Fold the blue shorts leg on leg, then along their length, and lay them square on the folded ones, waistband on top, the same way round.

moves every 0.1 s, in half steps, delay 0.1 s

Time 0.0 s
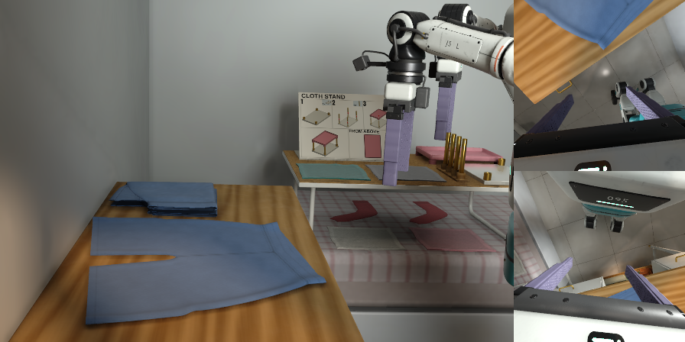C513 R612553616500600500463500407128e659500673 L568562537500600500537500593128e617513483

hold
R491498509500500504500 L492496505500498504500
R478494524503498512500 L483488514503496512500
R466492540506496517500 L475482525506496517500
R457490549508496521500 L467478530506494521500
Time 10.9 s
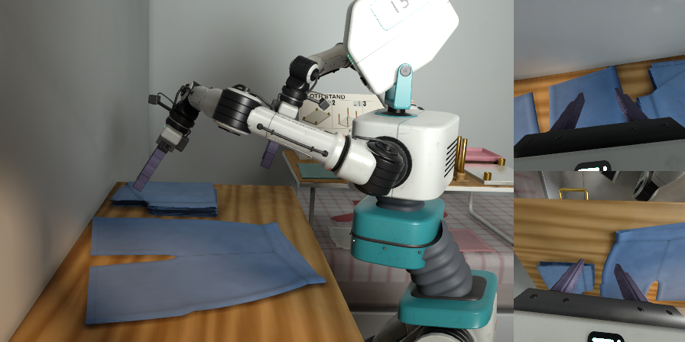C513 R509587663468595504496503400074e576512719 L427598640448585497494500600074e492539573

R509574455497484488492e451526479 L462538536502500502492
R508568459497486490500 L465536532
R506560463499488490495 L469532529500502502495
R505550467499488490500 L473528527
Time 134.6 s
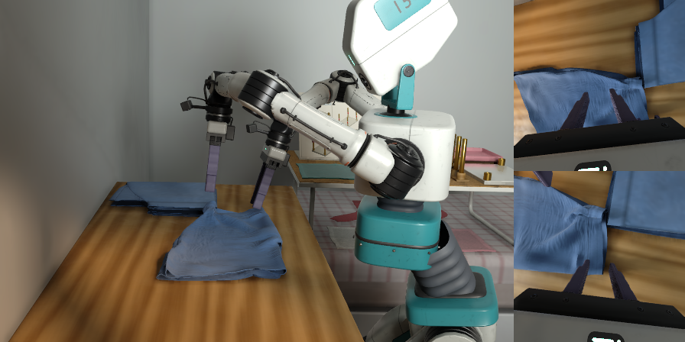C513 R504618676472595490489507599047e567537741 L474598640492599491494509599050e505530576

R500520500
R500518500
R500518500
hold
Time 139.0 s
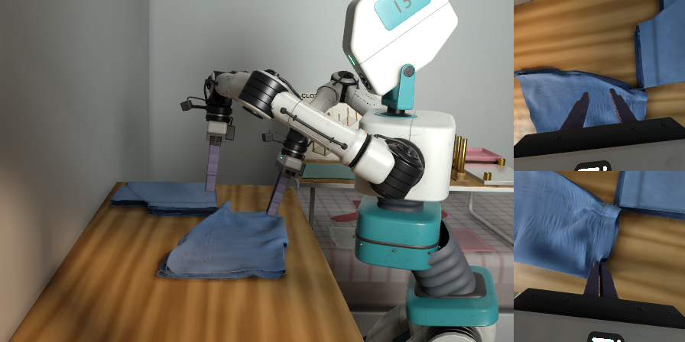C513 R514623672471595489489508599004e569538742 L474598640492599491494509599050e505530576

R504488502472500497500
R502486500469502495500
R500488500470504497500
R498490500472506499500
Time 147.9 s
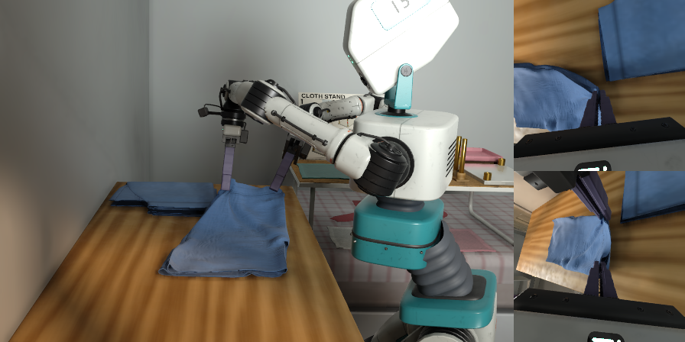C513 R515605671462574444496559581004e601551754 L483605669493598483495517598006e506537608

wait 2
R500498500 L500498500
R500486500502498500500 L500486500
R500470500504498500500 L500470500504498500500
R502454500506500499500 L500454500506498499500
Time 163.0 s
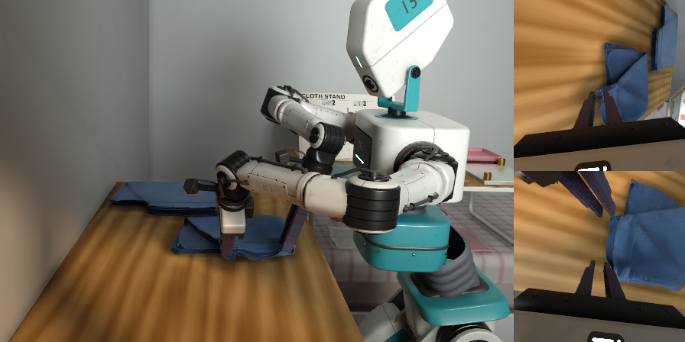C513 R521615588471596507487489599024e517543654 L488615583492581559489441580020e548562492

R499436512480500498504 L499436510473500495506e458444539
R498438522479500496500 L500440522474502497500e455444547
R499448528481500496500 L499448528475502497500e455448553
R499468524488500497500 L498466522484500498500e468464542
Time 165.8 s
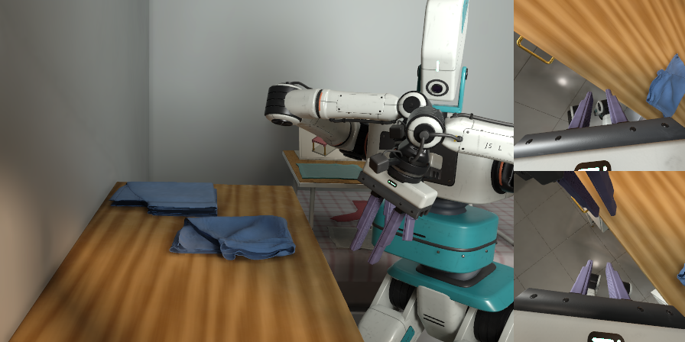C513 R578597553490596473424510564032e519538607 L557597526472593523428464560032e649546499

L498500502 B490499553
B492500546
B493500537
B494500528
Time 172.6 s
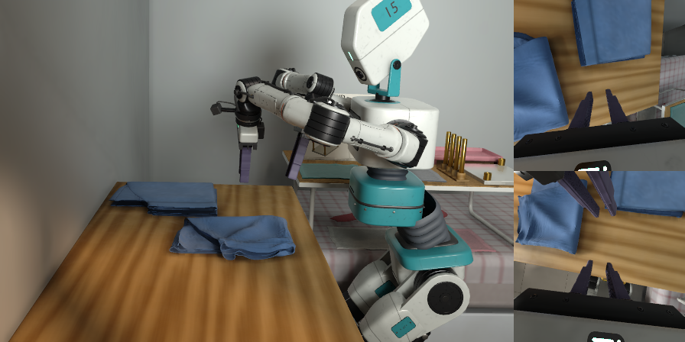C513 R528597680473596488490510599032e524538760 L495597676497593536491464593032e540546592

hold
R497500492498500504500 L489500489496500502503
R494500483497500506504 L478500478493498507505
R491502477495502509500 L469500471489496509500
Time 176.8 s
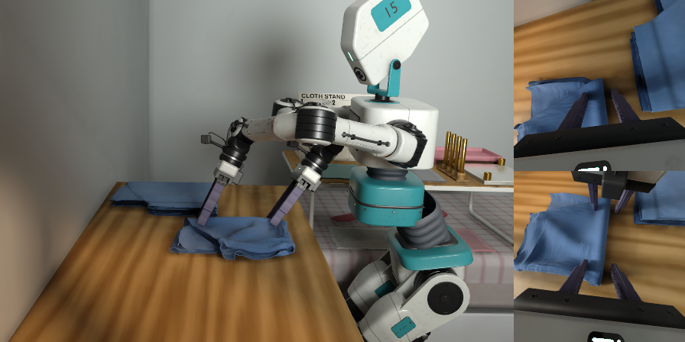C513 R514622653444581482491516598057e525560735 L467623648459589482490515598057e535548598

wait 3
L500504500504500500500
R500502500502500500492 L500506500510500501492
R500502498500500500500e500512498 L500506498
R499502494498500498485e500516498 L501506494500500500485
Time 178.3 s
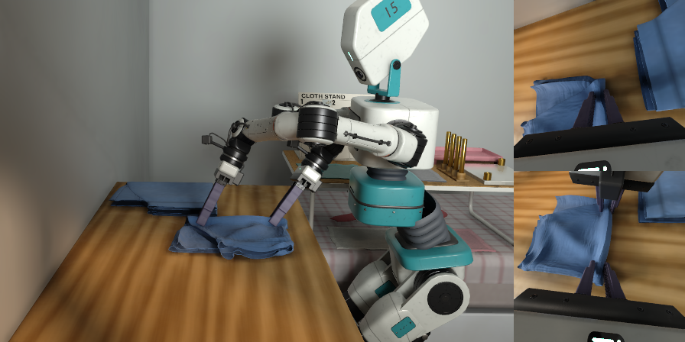C513 R515622650444580477491522597021e524563735 L468622645459589480491517598022e535547597

R501502492488500497500 L501506490488500497500
R501504492486500498492 L501508488486500498492
R501504492488500497492 L499508488486500500492
R501506492492498497494 L499510488490498499494
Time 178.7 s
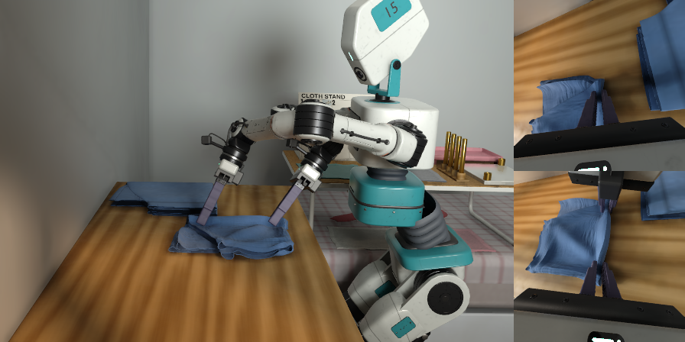C513 R515622648444577470492531595012e523565738 L468622644460587473491526596012e533546600

R501506492496498498494 L499510490494498499494
R502506496498500498494 L499510492498500498494
hold
hold
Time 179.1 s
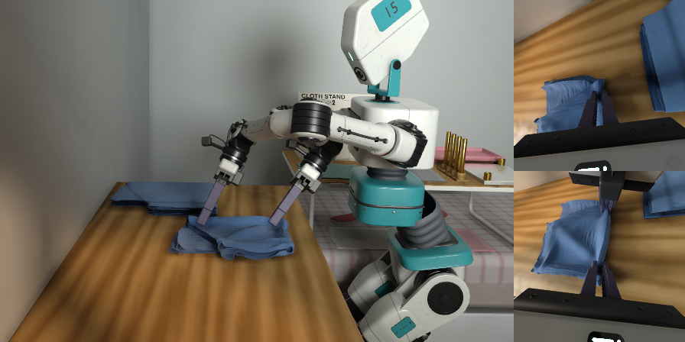C513 R515622647445576466492536593011e523566740 L468622643460586468491531595011e532546602

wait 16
R502506498502498500500
hold
R502496498500498498500 L500500496
R502482498498498498500 L499486494502500500500
R500466498494500497500 L499468494504500502500
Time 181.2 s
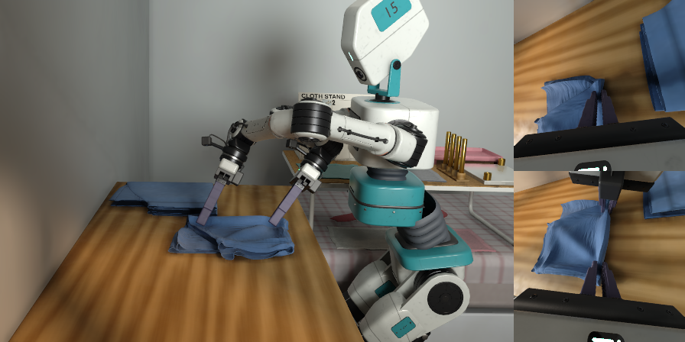C513 R515621647445576465491536593011e523566740 L468621643460586468491531595010e533545601

R498450498492500497500 L498452498504500504500
R498442498492498499500 L498442500504500504500e515472492
R500438498492500499500 L498438498504500504500
R500438498492500499500 L498436498504500504500
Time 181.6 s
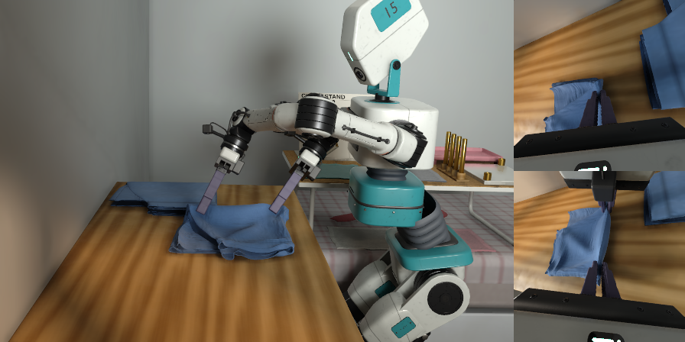C513 R515610647447575461491541591010e522562743 L468611642458586471491527596008e537541599

R500442498492498499500 L498440498502500504500
R498452498492500499500 L498450498502500504500
R500462500494500499500 L498462498
R500476500496500500500e499488508 L498476498502500502500
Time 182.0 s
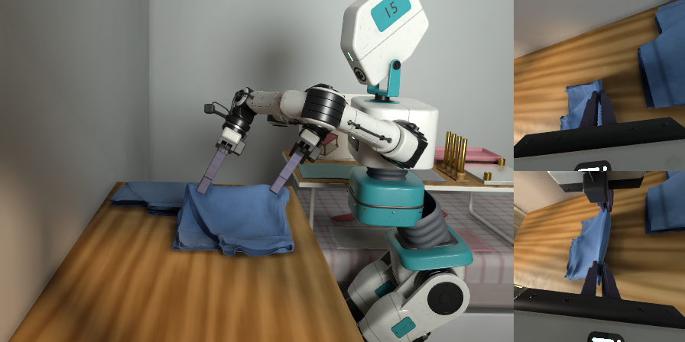C513 R514599647448574457492546588010e522559745 L467600642456586473490525596008e539538597

Re500492502
hold
L500502500
hold
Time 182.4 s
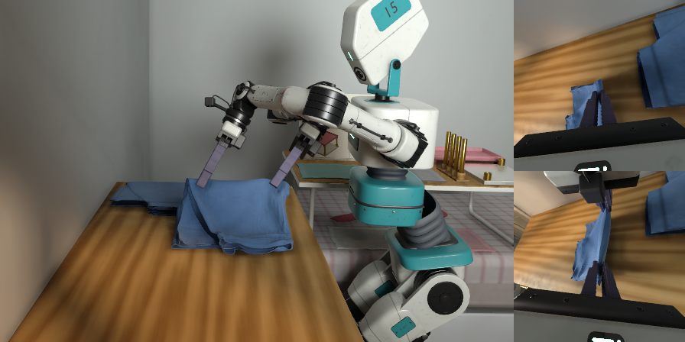C513 R514596647448573455492548587010e522557746 L467596642456586474490524597008e539537597

hold
hold
R502500500 L500500502
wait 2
R502478500498500498500 L500480500
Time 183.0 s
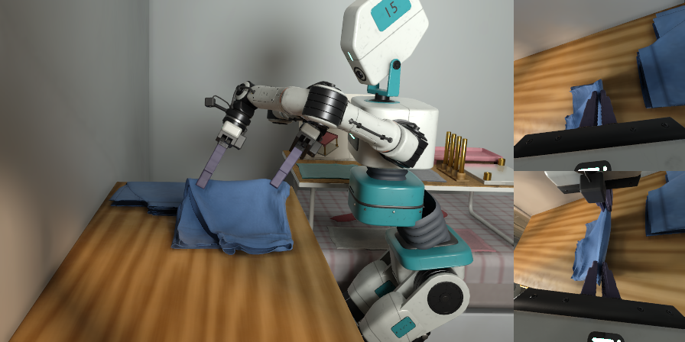C513 R514596646448573455492548587010e522557746 L467597642456586474490524597008e539537597

R500456500 L500458498502500502500
R498442500496500500500 L498440500504502504500e516474498
R498434498 L498432500504502504500
R496426500494500501500 L496426500504500504500
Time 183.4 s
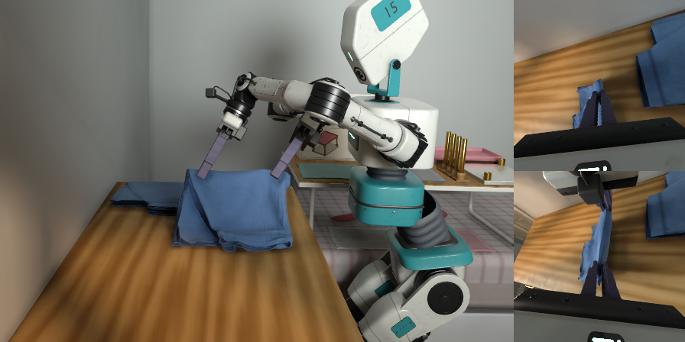C513 R514586646448572454492550586010e522552746 L467587642454586476490522597008e542532597

R496422500494500501500 L494422499505500506500
R492424501494502501500 L490424501505500506500
R490426501494500501500 L490426501505500506500
R486434503492500501500 L486434503505502506500
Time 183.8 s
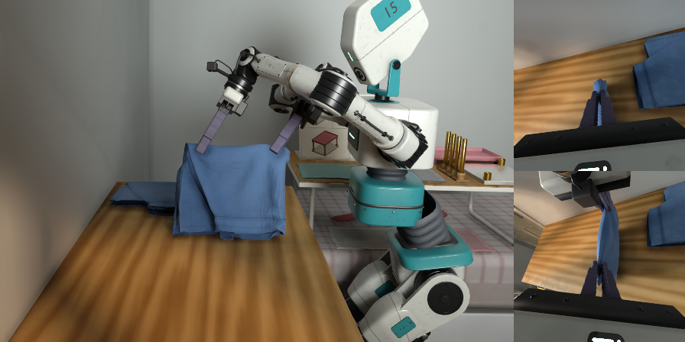C513 R513572646448570452492552585010e523547746 L466572642452585479490519598008e544529598

R483442508 L481442506505502506500e502478516
R469450511494500503500 L467452514504500504500
R456458517494500501500 L456458517505500506500
R448468522 L448470520505500506500
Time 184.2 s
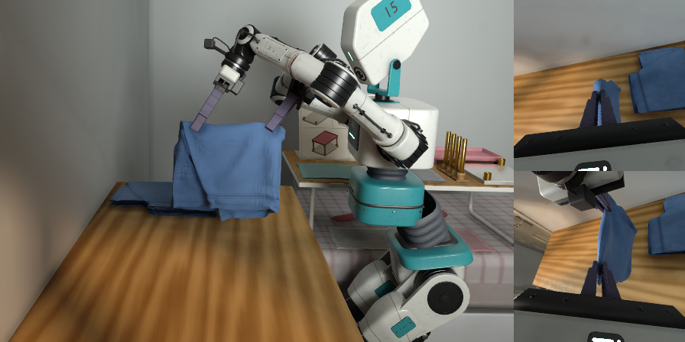C513 R507557648447568448492556582010e524542750 L460558644449584483490514599008e542524604

R448474520496500500500 L446476520505500506500
R454480519 L452480519
R462486516 L462486516502500504500
R479492508 L477492509
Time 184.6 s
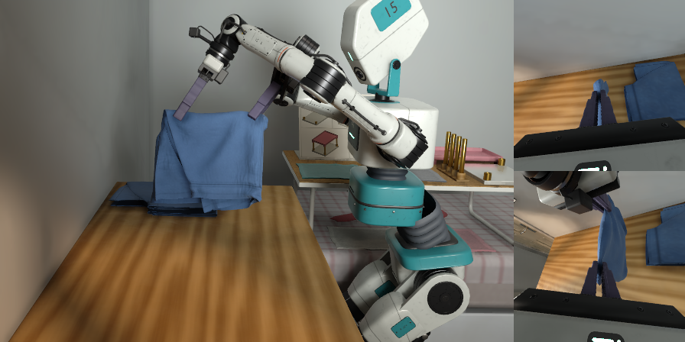C513 R497553652448567447492558581010e523543754 L450553648448584485490511599008e538524611

hold
hold
hold
L500500500
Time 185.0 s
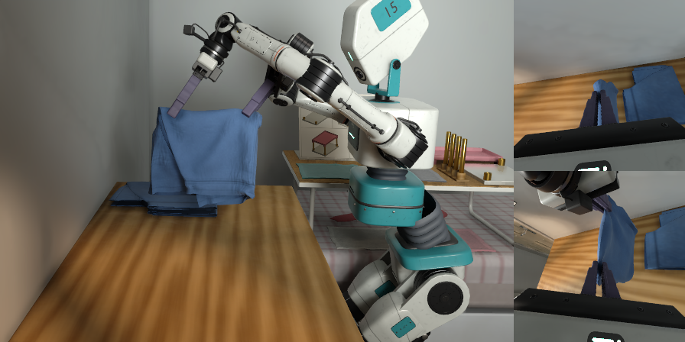C513 R495552653447567447492558581010e523543755 L447552649447583486490510599008e537524613

hold
hold
hold
hold
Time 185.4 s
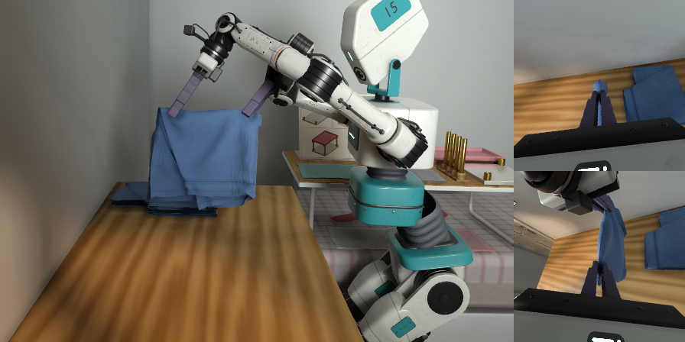C513 R495552653447567447492558581010e523543755 L447552649447583486490510599008e537524613

hold
hold
hold
hold
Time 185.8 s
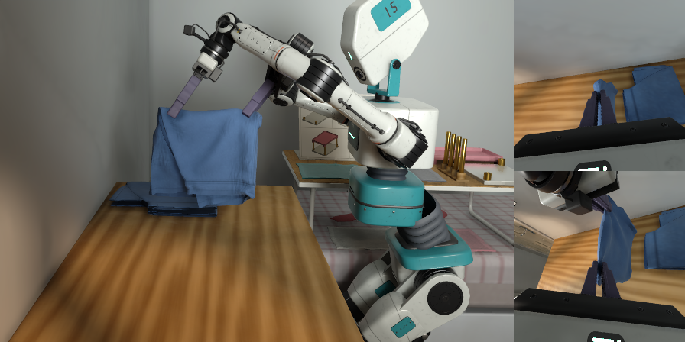C513 R495552653447567447492558581010e523543755 L447553649447583486490510599008e537524613

hold
hold
hold
hold
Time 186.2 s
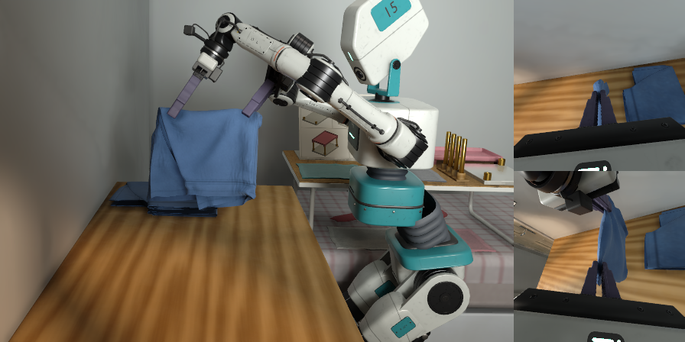C513 R495552653447567447492558581010e523543755 L447553649447583486490510599008e537524613

hold
hold
hold
hold
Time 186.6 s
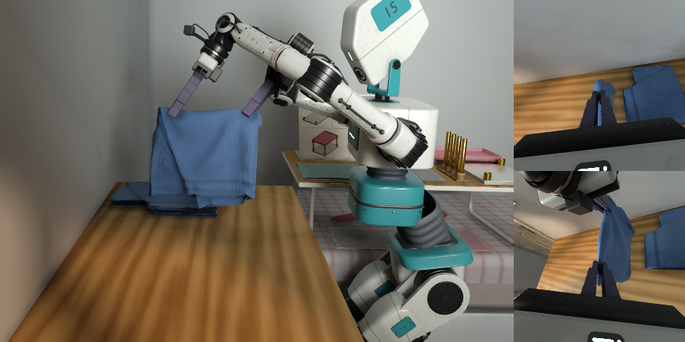C513 R495552653447567447492558581010e523543755 L447553649447583486490510599008e537524613

hold
hold
hold
hold
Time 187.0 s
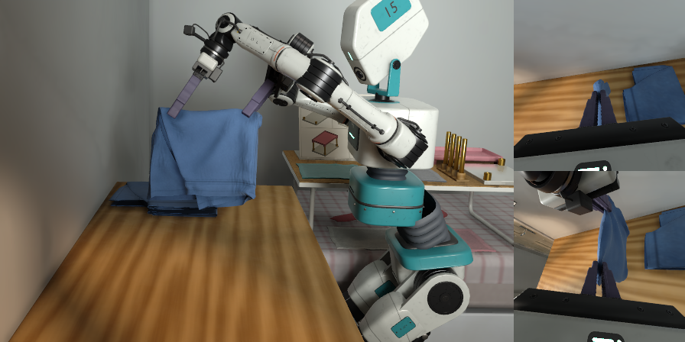C513 R495552653447567447492558581010e523543755 L447553649447583486490510599008e537524613

hold
hold
hold
hold
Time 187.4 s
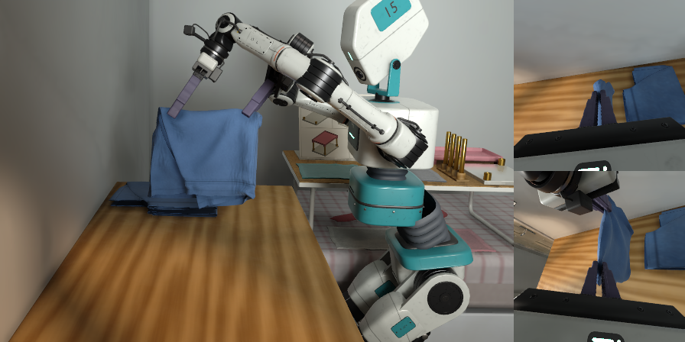C513 R495552653447567447492558581010e523543755 L447553649447583486490510599008e537524613

hold
hold
hold
hold
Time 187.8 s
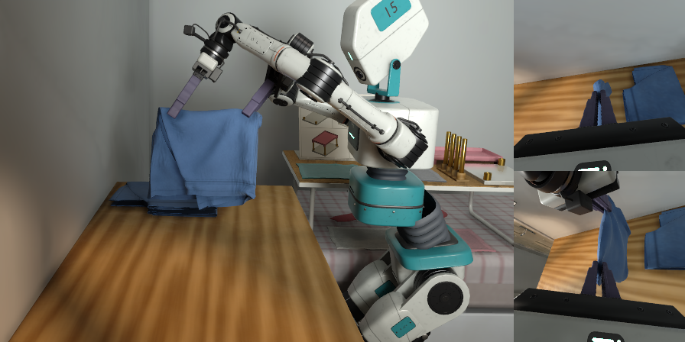C513 R495552653447567447492558581010e523543755 L447553649447583486490510599008e537524613

hold
hold
hold
hold
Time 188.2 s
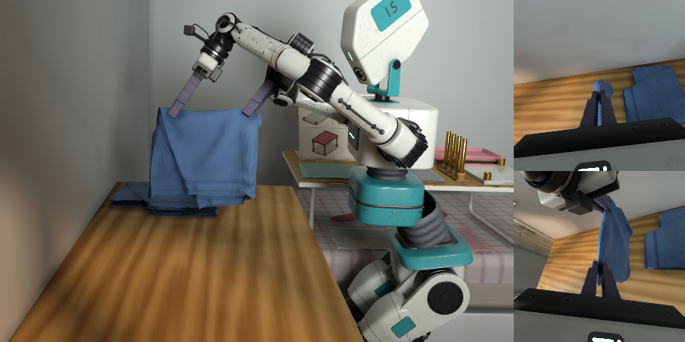C513 R495552653447567447492558581010e523543755 L447553649447583486490510599008e537524613

hold
hold
hold
hold
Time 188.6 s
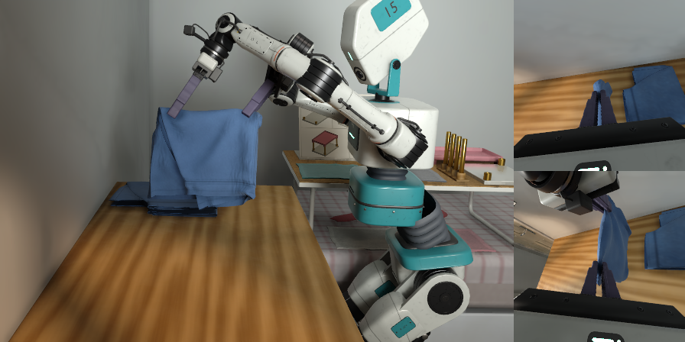C513 R495552653447567447492558581010e523543755 L447553649447583486490510599008e537524613

hold
hold
hold
hold
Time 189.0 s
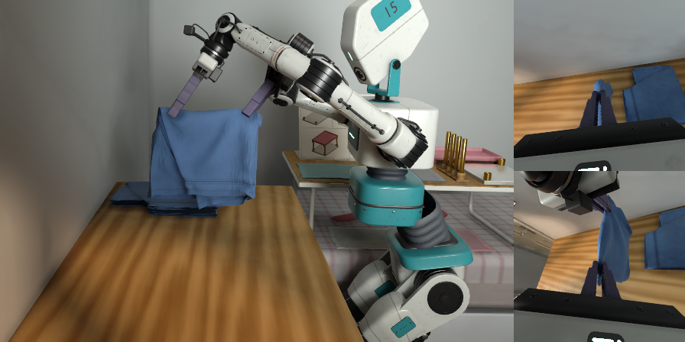C513 R495552653447567447492558581010e523543755 L447553649447583486490510599008e537524613

R502500498 L502498496 B500500498
R506500495 L503498494 B500500495
R507498493500498500500 L507500491 B501500492
R509498491 L509500487500498502500 B502500490
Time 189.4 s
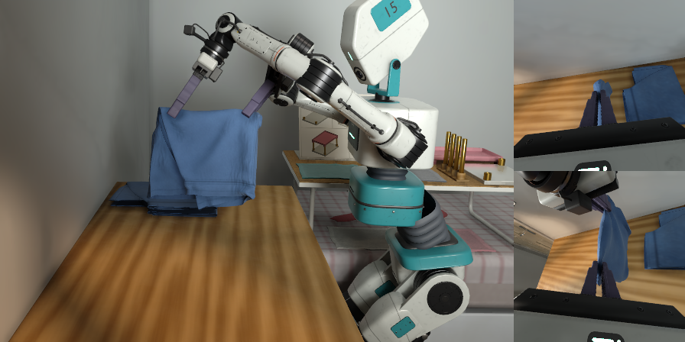C513 R495552654447567447492558581010e523543755 L447552649447583486490510599008e537524613

R511498489498496500500 L510500483500496502500 B503500487
R514500484498496500500 L514498478500496500500e512494485 B504500484
R516500482500494500500 L515498472500494500500e514494482 B504500481
R518498478500494500500 L519500468500494500500e514498476 B504500480
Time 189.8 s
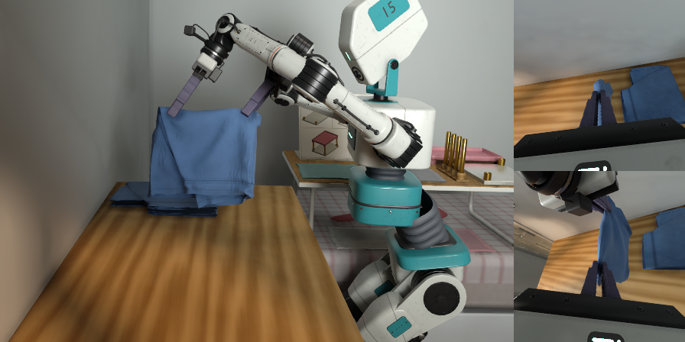C513 R494552655446566448494558581010e524543757 L447552652446583487492510599008e534524612

R521498474500494500500 L520500462500494500500 B504500479
R523498469500492500500 L522498459500494500500 B504500479
R523498467500492500500 L523500455500492500500 B505500478
R523498467498492500500 L523500453500492500500 B505500478
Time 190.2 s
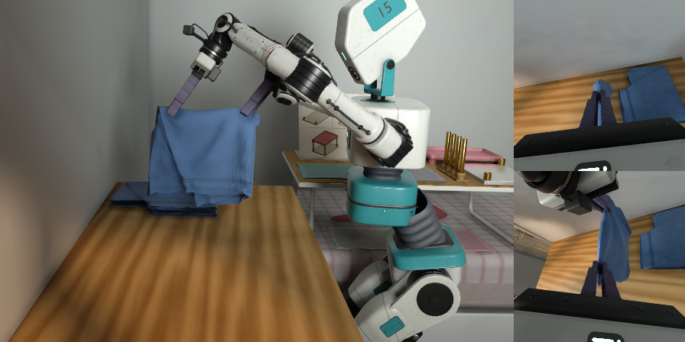C513 R493552657446567449495558581010e527542758 L446552654446583488493510599008e530524611

R521500468498492500500 L521500455500492500500 B504500479
R523500467500492500500 L521498455500492500500 B504500481
R523498469500492500500 L521498455500492500500 B504500482
R519498472500492500500 L520500458500492500500 B503500484
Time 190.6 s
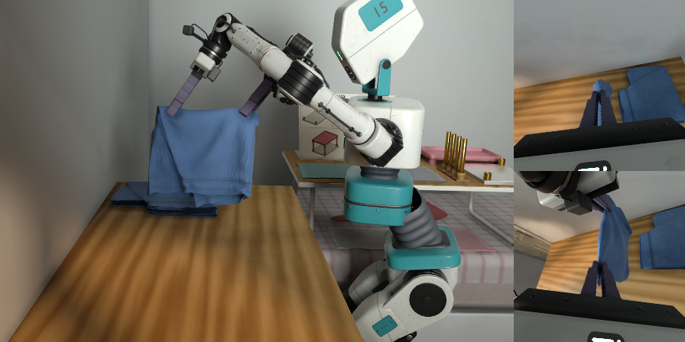C513 R493552657445567449495558581010e529542758 L446552654446583488494510599008e525525608

R517498474500492500500 L516500462500492500500e518500476 B502500486
R516498476500494500500 L514498466500494502500 B502500489
R512500479498494500500 L513498470500496500500 B502500493
R508500483 L509500475500496500500 B501500496
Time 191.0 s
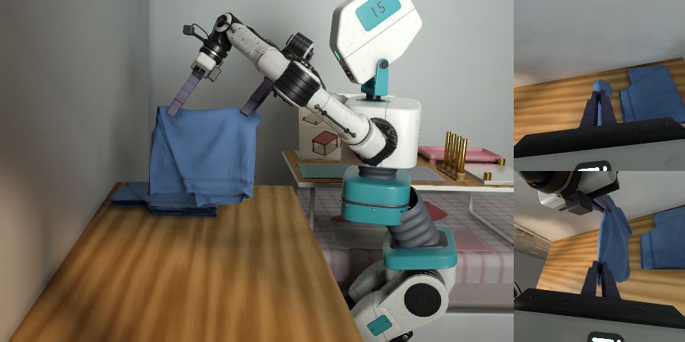C513 R494552656446567449494558581010e531541758 L446552653446583488493510599008e524526606

R507500487500496500500 L506500481500496500500
R507498491 L505498487
R505498493 L503500492
R502498496 L501500494
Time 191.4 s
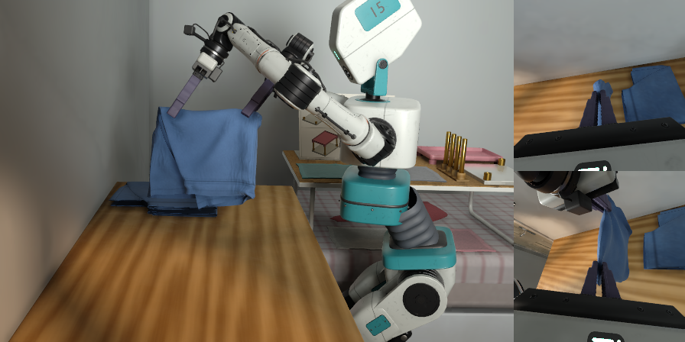C513 R494552654447567447493558581010e531541756 L447552650446583487491510599008e524527604

hold
L500498498500498502500
L500500500
hold
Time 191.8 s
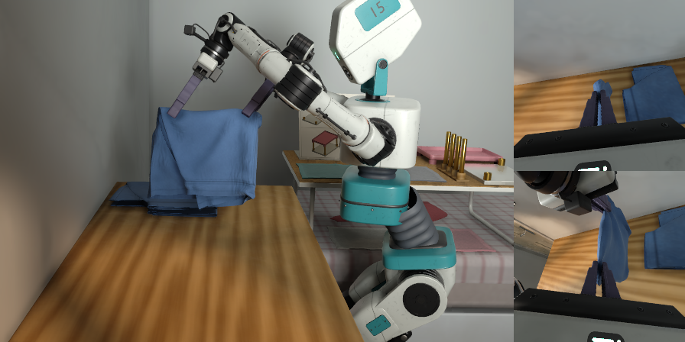C513 R495552653447567447493558581010e531541756 L448552649446583486490510599008e525527603

hold
L500500500500500502500
hold
hold
